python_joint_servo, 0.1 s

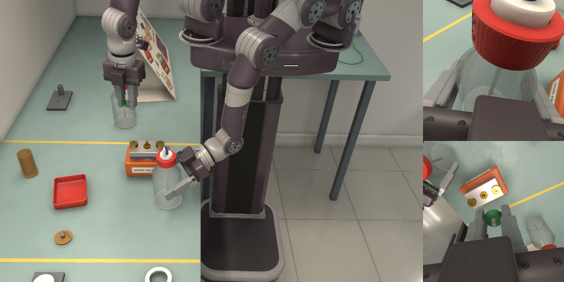R joints 41 4 39 113 -2 24 -24, 274 -379 262, -1 -1 -100, -25 -97 1, 23. L joints -51 78 29 65 -11 -60 2, 386 -282 71, 43 -82 -38, -88 -47 1, 84. Torso joints 906. Base. Camera 1201 -173 888, -78 2 -63, -1 100 4
right.servo_j([0.712, 0.064, 0.689, 1.968, -0.036, 0.427, -0.422])
right.gripper.move(0.023)
left.servo_j([-0.898, 1.368, 0.507, 1.132, -0.196, -1.053, 0.034])
left.gripper.move(0.084)
torso.move(0.906)
base.move(0.000, 0.000, 0.000)

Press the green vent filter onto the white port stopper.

right.servo_j([0.537, 0.089, 0.670, 1.932, -0.001, 0.457, -0.278])
right.gripper.move(0.000)
left.servo_j([-0.898, 1.366, 0.507, 1.134, -0.196, -1.051, 0.034])
left.gripper.move(0.074)
